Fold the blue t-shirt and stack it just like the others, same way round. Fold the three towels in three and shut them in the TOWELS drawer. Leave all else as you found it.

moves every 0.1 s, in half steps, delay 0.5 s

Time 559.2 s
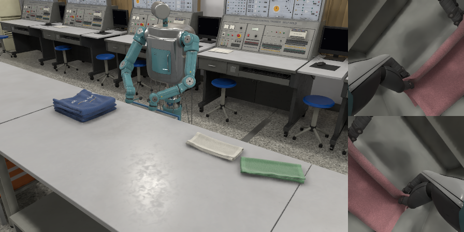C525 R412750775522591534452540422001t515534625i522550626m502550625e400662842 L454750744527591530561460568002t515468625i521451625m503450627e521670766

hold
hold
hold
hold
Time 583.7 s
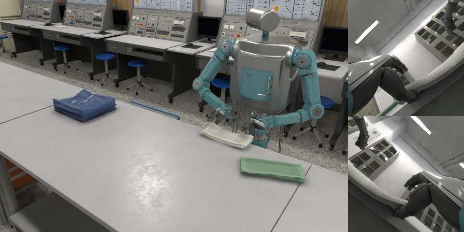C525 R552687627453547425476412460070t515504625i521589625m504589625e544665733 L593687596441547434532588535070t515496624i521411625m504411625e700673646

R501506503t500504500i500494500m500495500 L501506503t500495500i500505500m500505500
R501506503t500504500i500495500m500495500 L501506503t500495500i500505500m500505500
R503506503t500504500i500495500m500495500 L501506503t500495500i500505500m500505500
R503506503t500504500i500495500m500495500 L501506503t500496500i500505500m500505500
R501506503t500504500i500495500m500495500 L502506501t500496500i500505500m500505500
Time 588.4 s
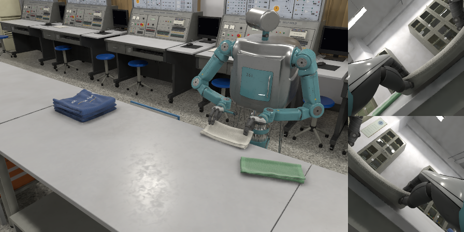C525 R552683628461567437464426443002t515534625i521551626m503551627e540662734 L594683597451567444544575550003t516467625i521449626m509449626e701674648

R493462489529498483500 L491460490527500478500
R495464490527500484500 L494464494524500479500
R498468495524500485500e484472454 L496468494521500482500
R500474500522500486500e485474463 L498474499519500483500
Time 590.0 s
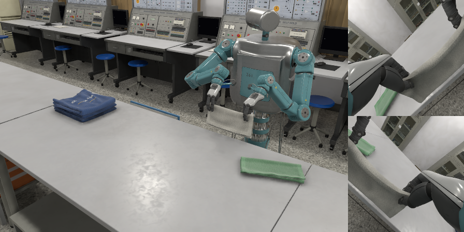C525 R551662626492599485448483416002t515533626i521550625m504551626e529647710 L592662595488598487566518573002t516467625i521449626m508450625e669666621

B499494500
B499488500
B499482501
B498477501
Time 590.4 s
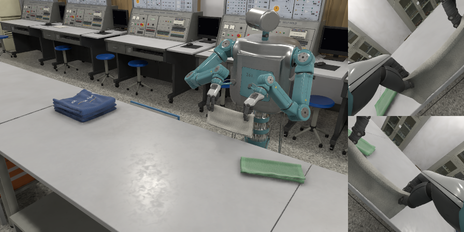C525 R551662626492599485448483416002t515533626i521550625m504551626e529647710 L592662595489599487566517573002t516467625i521449626m508450625e669666621

B497472501
B497467501
B497461501
B496456501
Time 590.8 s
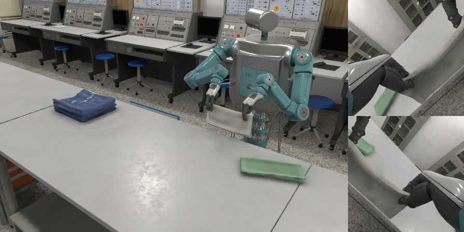C525 R548662628491599485448483416002t515533626i521550625m504551626e526647713 L590662597489599487566517573002t516467625i521449626m508450625e666666624

B496452502
B495449502
B495445502
B495441502
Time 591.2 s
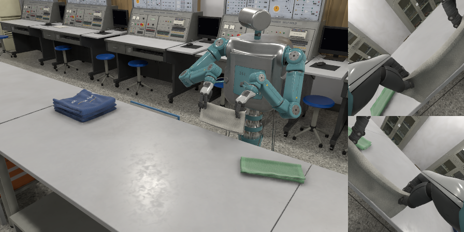C525 R538662637491599485449483416002t515533626i521550625m504551626e515647723 L580662606489599487565517574002t516467625i521449626m508450625e655666634

B495438502
B494435502
B494433502
B494431503
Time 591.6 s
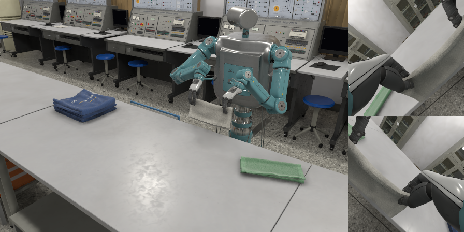C525 R523662652492599485449483416002t515533626i521550625m504551626e498647738 L565662621489599487565517574002t516467625i521449626m508450625e639666650

B494430503
B494429502
B494429502
B494429502
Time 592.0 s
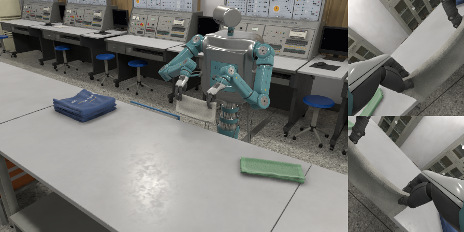C525 R502662670492599485450483415002t515533626i521550625m504551626e476647756 L544662640489599487565517574002t516467625i521449626m508450625e618666670

B493429503
B494430503
B494432502
B494434502
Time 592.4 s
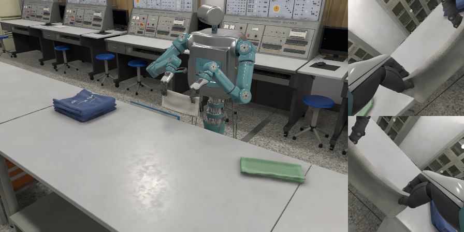C525 R479662691492599485450483415002t515533626i521550625m504551626e452647777 L521662661489599487564517575002t516467625i521449626m508450625e594666691

B494436502
B495438502
B495441502
B495445502
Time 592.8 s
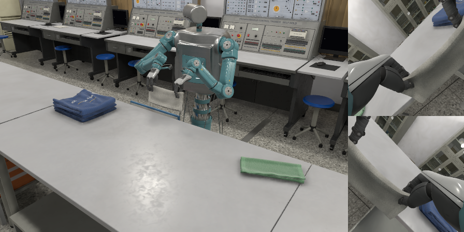C525 R455662711492598485451483414002t515533626i521550625m504551626e429647797 L498662681489598487563517575002t516467625i521449626m508450625e571666712

B495449502
B496454502
B497458501
L501500498 B497463501
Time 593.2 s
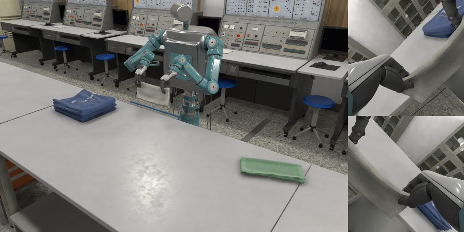C525 R434662729492599485452483414002t515533626i521550625m504551626e407647814 L477662700489599487563517576002t516467625i521449626m508450625e551666731

B497467501
B497473501
B498478501
B499484501
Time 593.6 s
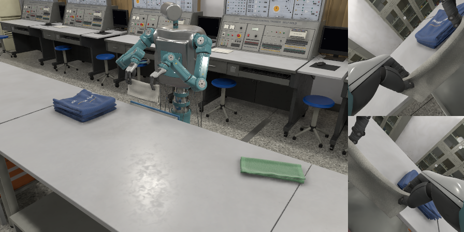C525 R416662744492599485452483414002t515533626i521550625m504551626e391647828 L459662715489599486563517576002t516467625i521449626m508450625e535666745

B499489500
hold
hold
hold
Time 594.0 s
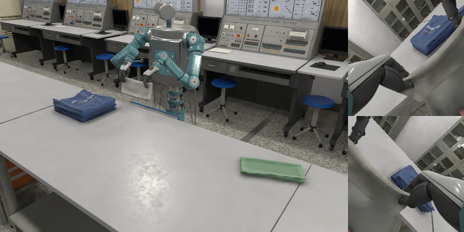C525 R407662752492599485452483414002t515533626i521550625m504551626e382647835 L450662724489599486562517576002t516467625i521449626m508450625e525666753

hold
hold
hold
hold
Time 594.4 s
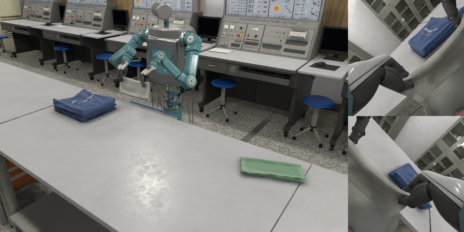C525 R404662754492599485452483414002t515533626i521550625m504551626e379647837 L447662725489599486562517576002t516467625i521449626m508450625e523666755

R501504504 L501506503
R502510507503500499500 L502510507503500499500
R503512510503502499500 L501512509503502499500
R505512510503502499500 L501514509503502499500
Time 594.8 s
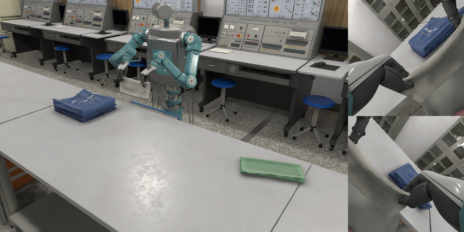C525 R405662754492599485452483414002t515533626i521550625m504551626e379647837 L448662725489599486562517576002t516467625i521449626m508450625e523666755

R505514510503502499500 L502514507503502497500
R502514511503502499500 L502514507
R502514511503502499500 L503516510
R504514512504500499500 L502516511503502497500
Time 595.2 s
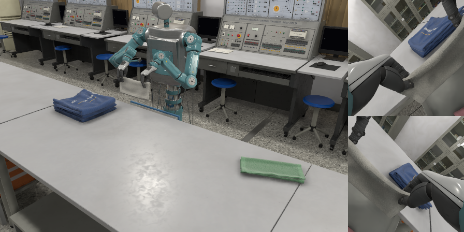C525 R405664755493599485452484414002t515533626i521550625m504551626e380648838 L448664726490599487562516576002t516467625i521449626m508450625e524667756

R506516513505500498500 L502516511
R504518514503502497500 L502518511503502497500
R504518514503502499500 L504520512503502497500
R506518515504502499500 L504522512503502497500
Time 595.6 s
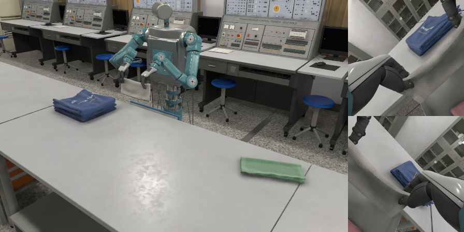C525 R406667758493599487450486414002t515533626i521550625m504551626e380650840 L448667728491599489564514576002t516467625i521449626m508450625e525668757

R507520515505502498500 L504524512503502497500
R507522517505504498500 L504524514505502498500
R509524518505504498500 L505524516505502498500
R509526518505502498500 L507526517505502498500
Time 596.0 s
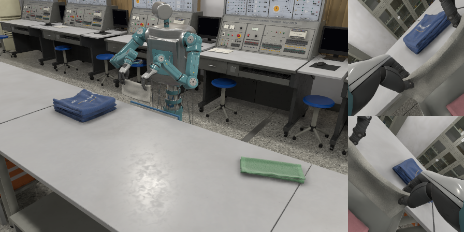C525 R407670760495599489450488414002t515533626i521550625m504551626e381651842 L449670730493599491565511575002t516467625i521450626m508450625e527669759

R509528518505502498500 L509528518503502497500
R510528520505502498500 L509530518504502495500
R511530523505502498500 L511530518
R511532523505500498500 L510532520503500497500
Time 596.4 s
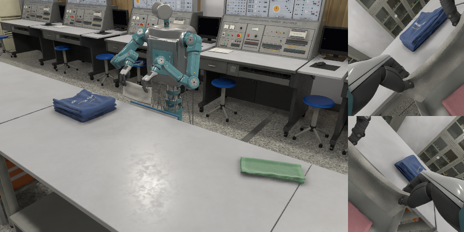C525 R408674764496600493448492415002t515533626i521550625m504551626e382653844 L450675733495600494566508574002t516467625i521450626m508450625e529670761

R513532524503500497500 L511532523506500496500
R513534524503500497500e501506522 L513534524506500496500
R513536524505500498500e502504520 L515536524504500495500
R514536526506500496500e504506520 L515536524503500497500
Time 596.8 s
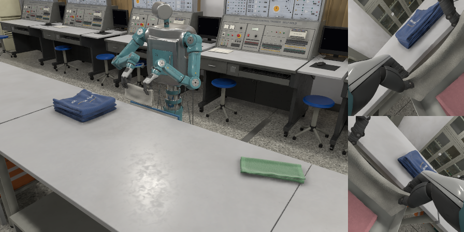C525 R411681769498600497446496416002t515533626i521550625m504551626e383655848 L452682738497600497568504574002t516467625i521450626m508450625e533672765

R514538526506500496500 L514536526505500498500
R514540526505500498500 L514538526506500496500
R515540524505500498500 L514538526504500495500
R514540526506500496500 L515540524504500495500
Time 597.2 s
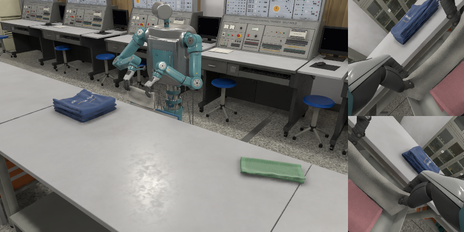C525 R414689774499600500446499416002t515533626i521550625m504551626e384657852 L455690743500600500568500574002t516467625i521450626m508450625e537673769

R514542526506500496500 L515542524506500496500
R513542524505500498500 L513542524506500496500
R515544524505500498500 L514542526
R516544527505500498500 L516544527503500497500e523498514
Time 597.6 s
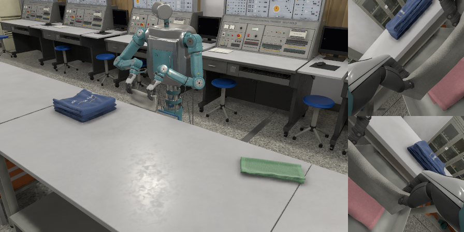C525 R416696779502600503446503416002t515533626i521550625m504551626e386659857 L458697748502600503567496574002t516467625i521450626m508450625e541674773

R516544527505500498500 L515544524503500497500
R513544524505500498500 L514544522503500497500
R512546519503500497500 L511544518505500498500
R509546516503500497500e506504508 L508546513506500496500
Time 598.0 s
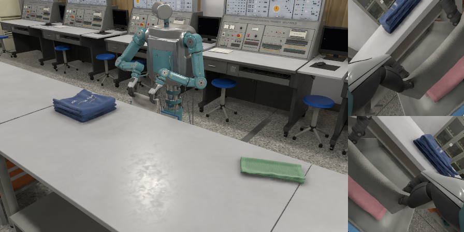C525 R420705784504600506446507416002t515533626i521550625m504551626e388661862 L461706753505600506567492573002t516467625i521450626m508450625e546675778

R506546508506500496500 L504546506504500495500
R500544500506500496500 L499544502506500496500
R498542495506500496500 L495542496506500494500
R493542491508500494500 L493540489506500494500
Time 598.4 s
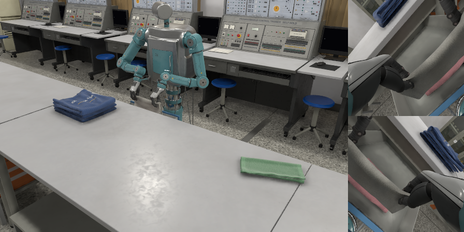C525 R423716790506599510446512416002t515533626i521550625m504551626e390663866 L464716759508599509567488573002t516467625i521450626m508450625e549674781

R486538485508500494500 L487536483506500494500
R484532480508500494500 L483532477508500494500
R483528477508500494500 L483528477508500494500
R483526477508500494500 L484526478506500494500
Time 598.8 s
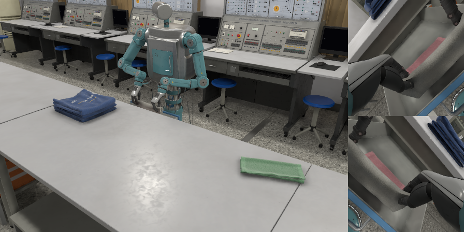C525 R424724791508599513447516417002t515533626i521550625m504551626e392664866 L465725760511599512567484573002t516467625i521450626m508450625e548675781

R484526478508500496500 L484524480506500494500
R484524480508500496500 L484522480506500496500
R486522480506500496500 L486522480506500496500
R485520482506500496500 L488522481506500494500
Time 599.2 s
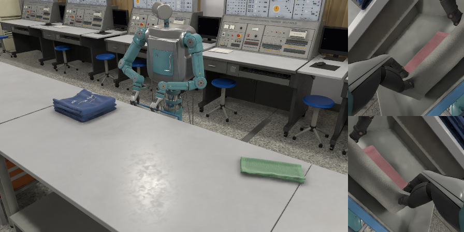C525 R421732788512597519448523418002t515533626i521550625m504550626e392665861 L462732756516597517566477572002t516467625i521450626m508450625e542675778

R487520483506500496500 L487520483506500494500
R488520485508500496500e498496474 L488518485506500496500
R488518485506500496500e500496475 L490518486504500495500
R490516486506500496500e503496478 L490516486504500495500
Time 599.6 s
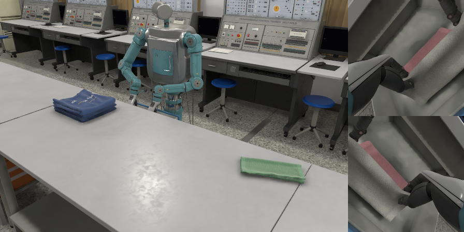C525 R418737783516596525448529420002t515533626i521550625m504550626e393665856 L459737752519596522565471570002t516467625i521450626m508450625e535675775

R490514486505500498500 L489514488506500496500
R492514487505500498500 L489512488505500498500
R491514489505500498500 L491512489503500497500
R491510489503500497500 L491512489503500497500
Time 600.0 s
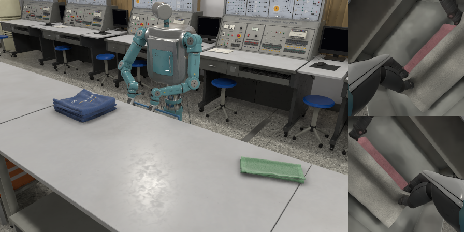C525 R415741780519594529449535421002t515533626i521550625m504550626e394664850 L456742749523594526563465569002t516467625i521450626m508450625e529674772

R491510489503500497500 L491510489503500497500
R491510490505500498500 L491508489503500497500
R491508489505500498500 L491508489503500497500
R491506489503500497500 L493508489503500497500
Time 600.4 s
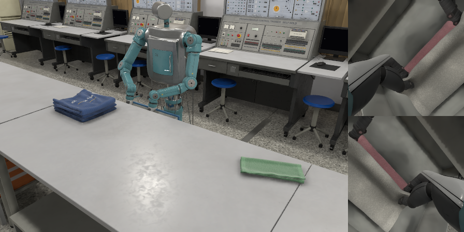C525 R413745777521592533450539423002t515533626i521550625m504550626e395664846 L454745746526592529562461568002t516468625i521450626m508451625e524673770

R494504494 L496506494
R499502497
hold
hold
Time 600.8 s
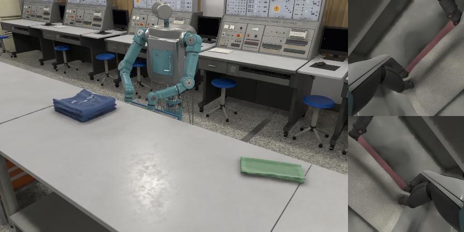C525 R412747775523591536451542424002t515533626i521550625m504550626e396664842 L453747744528591531561458567002t516468625i521450626m508451625e519672768

hold
hold
hold
L501500498
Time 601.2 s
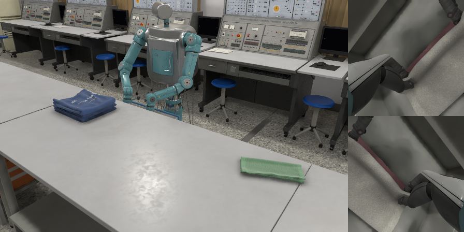C525 R411747774524590536452544424002t515533626i521550625m504550626e397663841 L452748743529590532561457566002t516468625i521450626m508451625e518671768

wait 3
Rt504536484i498482491m501489494 Lt503465484i497520490m497509495
R500498500502500501500t502515494i500501498m500505498 L500498500t501485494i499501498m497495499
R498496499t501490499i500520501m501524500 L500496500501500498500t499510499i500477501m498477501
R499496497t500479499i500525500m501525500 L500494500t499520499i500472500m499474501
R499494497500498500500t500475499i499523499m502520499 L499494497t499524500i499475499m498478500
R497494497t500484500i500517499m501512499 L497492497t500515500i500485499m498487499
R496492494t500495500i500507500 L496492494t500505499i500494499
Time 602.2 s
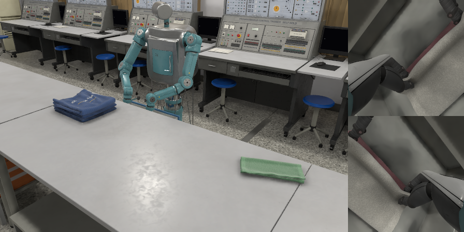C525 R411747774523590537451544424004t515534625i521553625m502554626e397663840 L452747742529590532561457566005t516467625i521448626m506447625e518671767

R494492492m500503500 L494492494t500499500i500499500
R494492492 L494492494t500499500
R494492492t500501500 L493492491
R494494492 L493494491
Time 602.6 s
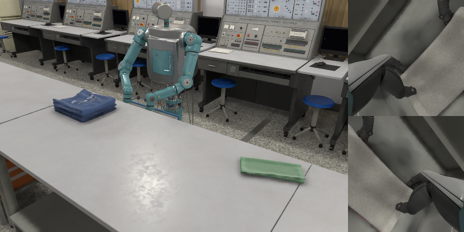C525 R410746774523590537452544424052t515512624i521580625m504579625e396663840 L451746742530590532561456566053t515488624i521420625m504421625e517671767

R494496492 L494496492
R494498494 L496498492499500502500
R496498494497500501500 L496498494
R498498495 L498498495497500501500
